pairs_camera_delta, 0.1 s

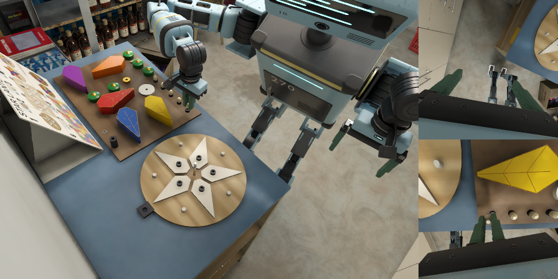R -73 -124 1008, -9 60 79, -79 -52 31, 14. L 360 46 698, -9 61 79, -80 -52 30, 110. Base. Camera 784, 9 -61 -79

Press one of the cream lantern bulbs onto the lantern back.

R: position x=+9 y=+27 z=-38 grip=-13 | L: position x=+0 y=+1 z=+0 | base forward=+0 left=+0 turn_left=+0.0
